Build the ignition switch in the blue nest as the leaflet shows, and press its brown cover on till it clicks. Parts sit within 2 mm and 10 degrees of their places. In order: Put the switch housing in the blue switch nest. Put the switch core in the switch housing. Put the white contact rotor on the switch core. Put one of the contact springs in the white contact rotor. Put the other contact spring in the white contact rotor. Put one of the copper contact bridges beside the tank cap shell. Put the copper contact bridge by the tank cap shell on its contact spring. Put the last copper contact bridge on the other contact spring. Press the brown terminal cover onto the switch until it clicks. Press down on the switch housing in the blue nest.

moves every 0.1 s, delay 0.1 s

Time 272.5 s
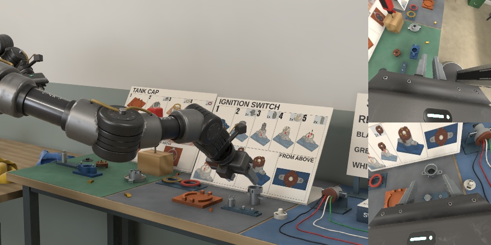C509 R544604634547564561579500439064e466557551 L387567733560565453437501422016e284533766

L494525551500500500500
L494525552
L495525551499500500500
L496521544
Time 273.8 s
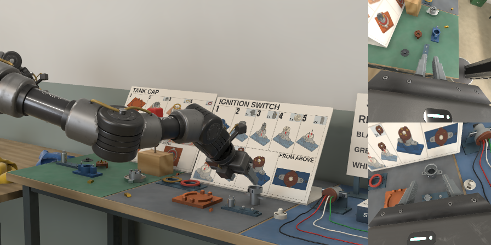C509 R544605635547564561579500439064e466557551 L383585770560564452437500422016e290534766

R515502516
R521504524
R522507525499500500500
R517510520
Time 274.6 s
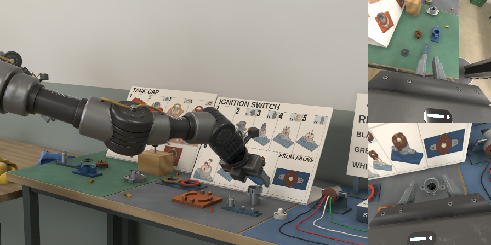C509 R554610645546565561579500439064e470558571 L383585770560564452437500422016e290534766

R500509500
R499507500
R499505500
hold
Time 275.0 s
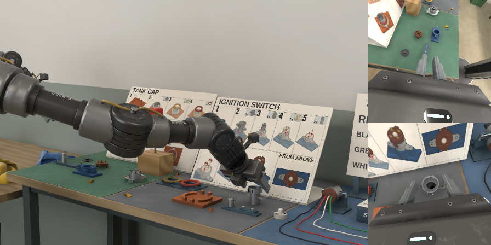C509 R554613645546565561579500439064e469559572 L383585770560564452437500422016e290534766

R500501499
hold
R500500500500500500460
R500500500500500500460
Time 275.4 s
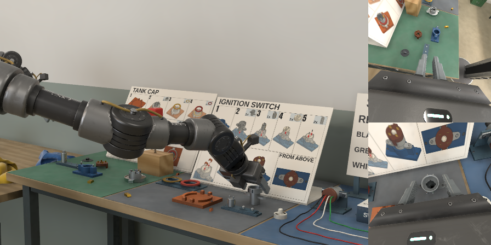C509 R554614645546565561579500439064e469560572 L383585770560564452437500422016e290534765

R500500500500500500460
R500499500500500500460
R500499500500500500460
R500499500500500500490
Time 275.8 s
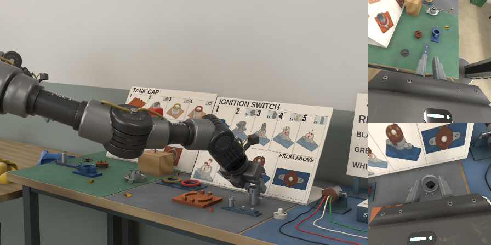C509 R554614645546565561579500439041e469559572 L383585770560564452437500422016e290534766

R500499500500500500490
R500499500500500500490
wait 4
R500495500
R499489500
R494480502
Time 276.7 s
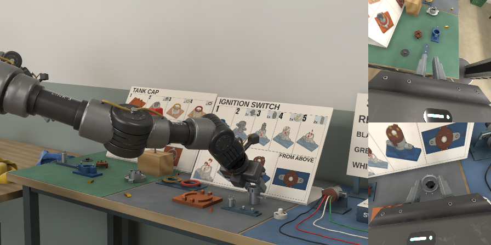C509 R554613645546565561579500439041e469559572 L383585770560564452437500422016e290534766

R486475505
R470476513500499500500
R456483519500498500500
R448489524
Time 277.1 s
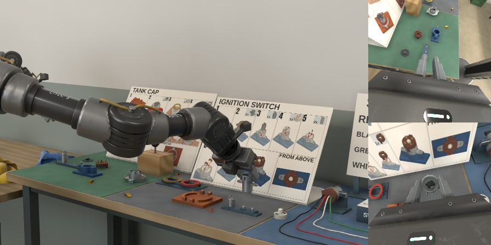C509 R547605649546565560580500440041e469558566 L383585770560564452437500422016e290534766

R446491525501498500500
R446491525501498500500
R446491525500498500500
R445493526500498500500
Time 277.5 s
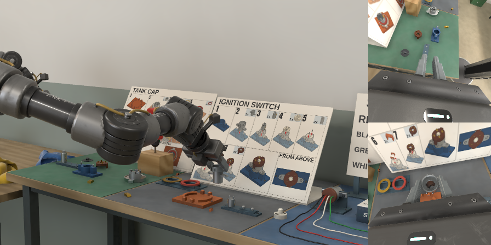C509 R528601657545564562581500441041e467560560 L383585770560564452437500422016e290534766

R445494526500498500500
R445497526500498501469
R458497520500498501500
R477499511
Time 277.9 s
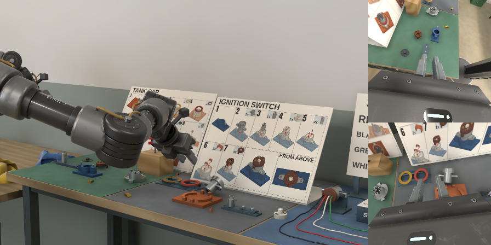C509 R504599668544564563582500443023e467563562 L383585770560564452437500422016e290534766

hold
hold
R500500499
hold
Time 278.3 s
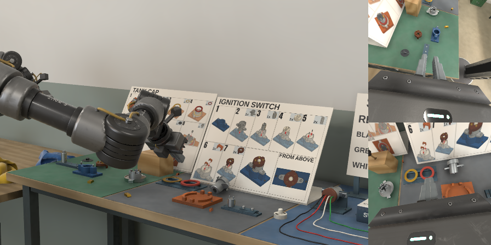C509 R501599670543565563583500444000e467564564 L383585770560564452437500422016e290534766

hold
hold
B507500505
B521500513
